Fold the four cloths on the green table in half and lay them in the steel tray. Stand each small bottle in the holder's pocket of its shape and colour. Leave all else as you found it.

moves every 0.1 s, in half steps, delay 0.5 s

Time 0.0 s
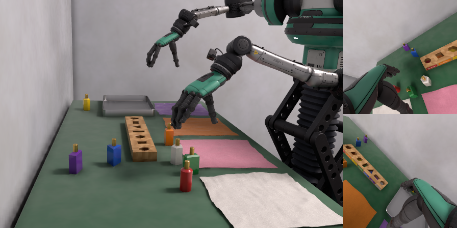C514 R495534594499600500408499460096t515488623i521606624m504606625r487607622l472604602e576469664 L520558460500600501592499539096t515512623i521394624m504394625r487393622l472396602e625528470

hold
R502502500
R506508498500498500500e500514500
R514522493500496498500e506532502
R521538489500496498500e510550501
R529550482502494498500e512562499
R536558474500490498500e518576495
R544562463500488498500e525594488
R551564453500488498500e531600482
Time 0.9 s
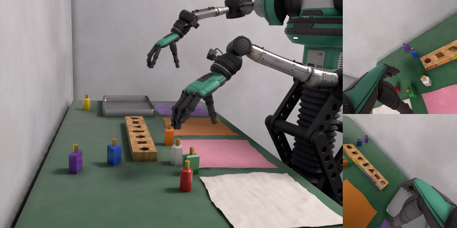C514 R496536593500600500409500459096t515488623i521606624m504606625r487607622l472604602e577472664 L520558460500600501592499539096t515512623i521394624m504394625r487393622l472396602e625528470

R553558445498488500500e532600472
R554550436498490502500e538598464
R552542433496490502500e539594455
R548530431496490502500e539586451
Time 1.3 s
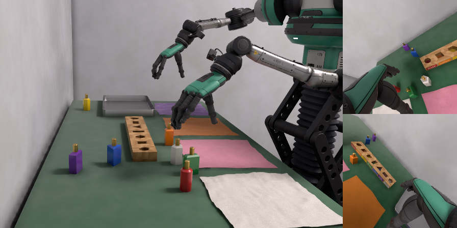C514 R503547589501600500411501454096t515488623i521606624m504606625r487607622l472604602e579483663 L520558460500600501592499539096t515512623i521394624m504394625r487393622l472396602e625528470

R544522435496492502500e537576450
R536510442496496504500e535562452
R529506452496496502500e529548456
R522500463496496502500e522534465
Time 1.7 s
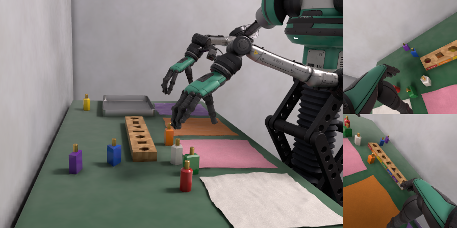C514 R514559577501600499415501447096t515488623i521606624m504606625r487607622l472604602e586505658 L520558460500600501592499539096t515512623i521394624m504394625r487393622l472396602e625528470

R514498475e515522477
R507500488
hold
hold
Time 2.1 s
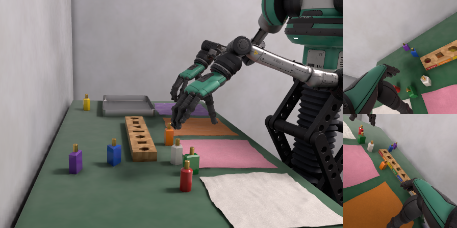C514 R523563562499600496418497443096t515488623i521606624m504606625r487607622l472604602e596524645 L520558460500600501592499539096t515512623i521394624m504394625r487393622l472396602e625528470

hold
L509500517500502500500t500495501i500505501m500506500r500506500l500504502
L518502537500504502500t500489501i500511501m500511500r500511500l500508504
L528506558500506502500t500489501i500512501m500512500r500512500l500508504
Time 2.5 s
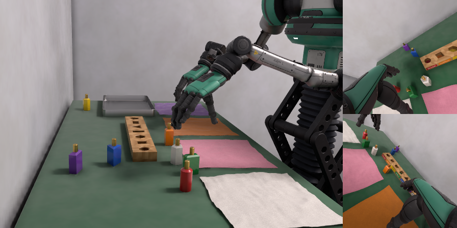C514 R525563559498600495419496442096t515488623i521606624m504606625r487607622l472604602e598527642 L520558460500600501592499539096t515512623i521394624m504394625r487393622l472396602e625528470

L535508574500508502500t500487500i500512500m500512500r500512500
L539506582500510502500t500488500i500511500m500512500r500512500l501506503
L539506584500510502500t500488500i500511500m500512500r500512500l501510503
L537508582500508502500t500495500i500501500m500501500r500506500l500509502
L537508582502508502500t501483499i500507500m500504500r500505500l500509501
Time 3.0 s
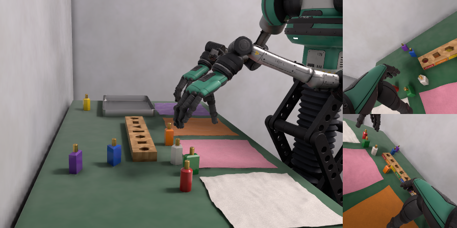C514 R525563559498600495419496442096t515488623i521606624m504606625r487607622l472604602e598526642 L522558463500600501592500538092t515507624i521401626m504400625r487399622l472400604e627530471

L537508582502510502500t500498500i500504500m500504500l500503500e529510510
L539508582500510502500t500492499i500505499m500504499l500503500e524504495
L539508582500510500500t499504500i500501500m500503500e522504499
L537508578502510502500m500501500
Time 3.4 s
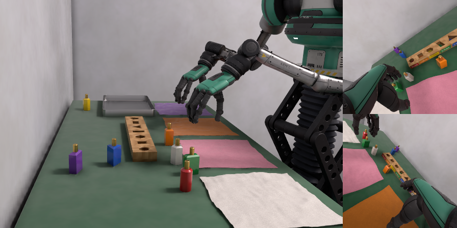C514 R525563559499600495419496442096t515488623i521606624m504606625r487607622l472604602e598526642 L531560482498600501595502531058t515490624i521417626m504417625r488416622l473411609e637536477

L530506564i500499500
L521504547500504500500t500502500
L512502525500504500500
L502500508
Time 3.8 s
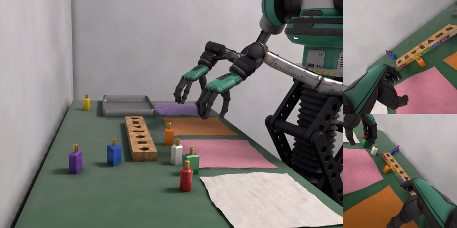C514 R525563559499600495419496442096t515488623i521606624m504606625r487607622l472604602e598526642 L538562498496600501597503526048t515483624i521421625m504419625r488419622l473417609e641537478

hold
hold
hold
B500497499
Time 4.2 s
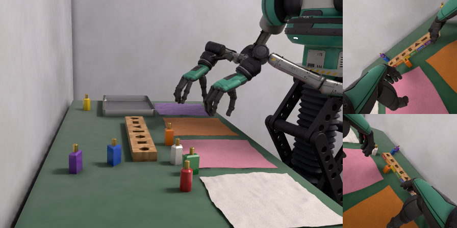C514 R525563559498600495419496442096t515488623i521606624m504606625r487607622l472604602e598526642 L545563512495600502598504521050t515485624i521421625m504420625r488420622l473418609e645539482

B499491497
B498484494
R498500506 B497478492
B497472490
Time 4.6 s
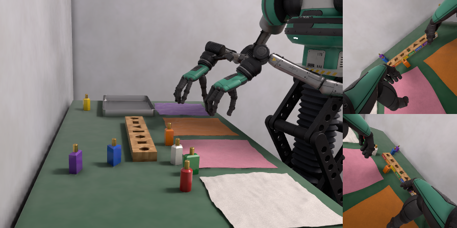C514 R525563559498600495419496442096t515488623i521606624m504606625r487607622l472604602e598526642 L545563513495600502598504520050t515486624i521420625m504420625r488420622l473418609e646539482

B496467489
B495462487
B495458485
B495454483
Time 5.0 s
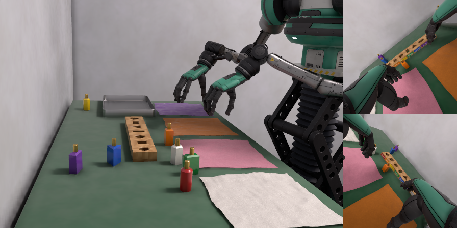C514 R524563562498600496418496443096t515488623i521606624m504606625r487607622l472604602e597526645 L544563516495600502598504519050t515486624i521420625m504420625r488420622l473418609e644539485

B494452483
B493450482
B493448482
B493448482
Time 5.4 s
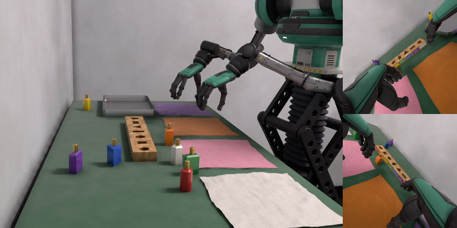C514 R521563580498600496416496445096t515488623i521606624m504606625r487607622l472604602e597526660 L539563533495600502599504516050t515486624i521420625m504420625r488420622l473418609e638539498

B494449482
B494450482
B494452483
B494455484
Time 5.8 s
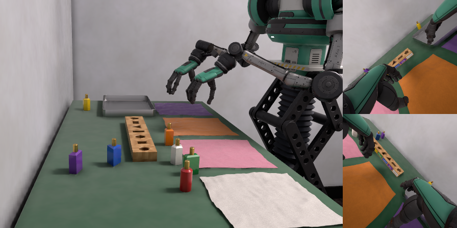C514 R517563606498600496414496450096t515488623i521606624m504606625r487607622l472604602e597526682 L532563559496600502599504510050t515486624i521420625m504420625r488420622l473418609e630539518

B495459485
B496464487
B496469489
B497474491
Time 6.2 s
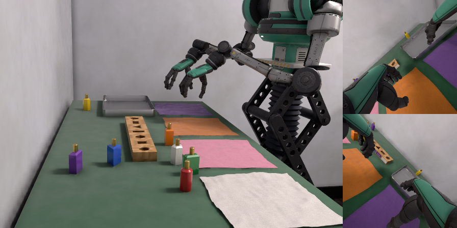C514 R514563638498600496411496455096t515488623i521606624m504606625r487607622l472604602e599526711 L526563589496600503600504504050t515486624i521420625m504420625r488420622l473418609e620539545

B498480493
B499486495
B499492497
hold
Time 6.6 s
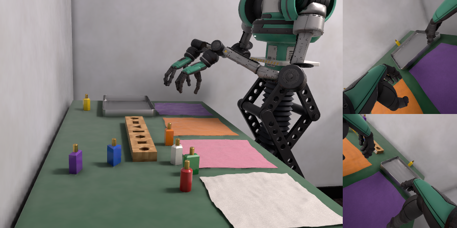C514 R513563658498600495409496459096t515488623i521606624m504606625r487607622l472604602e600526725 L524563609496600502600504501050t515486624i521420625m504420625r488420622l473418609e616539558

hold
hold
hold
hold
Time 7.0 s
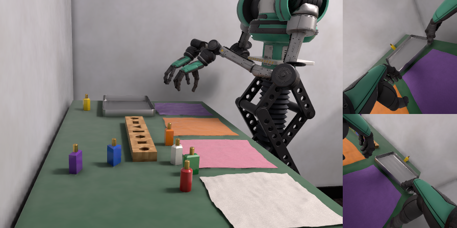C514 R513563669498600495408496461096t515488623i521606624m504606625r487607622l472604602e601526734 L522563620496600503600504498050t515486624i521420625m504420625r488420622l473418609e614539568

hold
hold
hold
R502506499t500502501i500498501m500497500r500497500l500498501 L500506500
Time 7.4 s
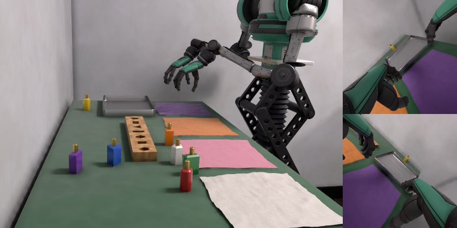C514 R513563669497600496408496461096t515488623i521606624m504606625r487607622l472604602e601526735 L522563620496600503600504498050t515486624i521420625m504420625r488420622l473418609e614539568

R502512499t500508501i500492501m500492500r500492500l500494503 L500512500
R501520502500502500500t500511501i500489501m500488500r500488500l500492504 L501520502500502500500
R501526502t500512500i500487500m500488500r500488500 L501526504
R502528501t500512500i500489500m500488500r500488500l501495502 L501530504
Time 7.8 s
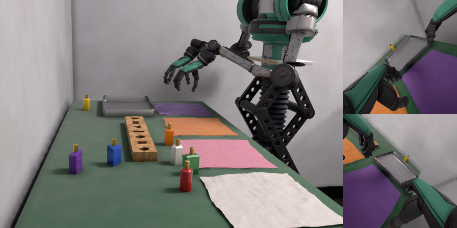C514 R513563670498600496408496461096t515488623i521606624m504606625r487607622l472604602e601526735 L522563621496600503600504498050t515486624i521420625m504420625r488420622l473418609e614539568

R504528501500502500500t500512500i500489500m500488500r500488500l501493503 L499528502500502500500
R503528503t500507500i500490500m500488500r500489500l500488503 L499528502
R502528501t500506500i500496500m500495500r500495500l500490502 L501528502499502498500
R502528501499502498500t500504500i500496500m500496500r500497500 L501528502
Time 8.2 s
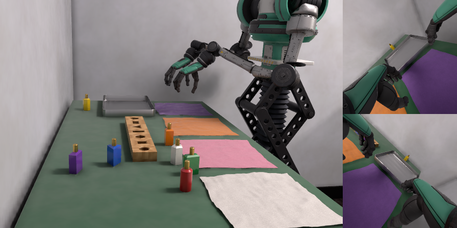C514 R513566670498600496408496461088t515495624i521597626m504599625r488599622l472599605e602527735 L522566621496600503600504498050t515486624i521420625m504420625r488420622l473418609e614539568

R502528501t499500500i500499500m500499500l500497500 L499528502
R503530503502502499500t500507500i500495500m500497500l500498500 L499528504502502499500
R502528501t500501500i500499500m500499500r500499500l500499500 L501528504
R502528501500502500500t501507500i500496500m500498500 L501530502500502500500
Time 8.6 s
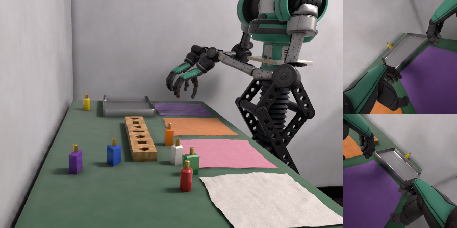C514 R513572670498600496407496462059t515509624i521583625m504583625r488583622l473590609e604528734 L522572621496600503600504496050t515486624i521420625m504420625r488420622l473418609e615539568

R502528501t500499500i500501500m500501500 L501528502
R503528503500502500500 L501528502
R502528501m500501500 L499528504500502500500
R502522501 L499524502
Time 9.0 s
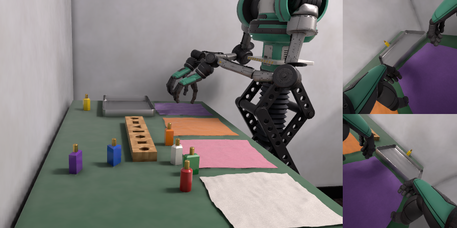C514 R514578671498600496407497463052t515512624i521579626m504580625r488581622l472582610e606528732 L522578622497600503600503495050t515486624i521420625m504420625r488420622l473418609e616539569

R502516501 L500516500
hold
R500502500
L500500500
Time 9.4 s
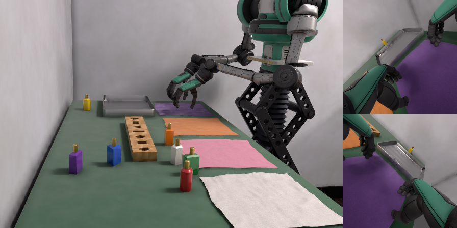C514 R514585671498600496407497465048t515515624i521578626m504579625r488580622l472582609e607529731 L522585622497600503600503495050t515486624i521420625m504420625r488420622l473418609e617539569

hold
hold
R500502500 L500502500
R500504500 L500504500
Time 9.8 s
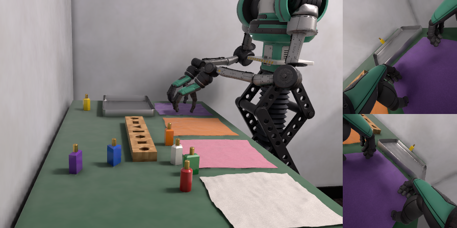C514 R515589671499600496406497465050t515514624i521579626m504580625r488580622l472582609e608530730 L522588623497600503600503494050t515486624i521420625m504420625r488420622l473418609e617540570

R500506500 L500506500
R500506500 L500506500
R500504500 L500504500
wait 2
R500502500 L500502500
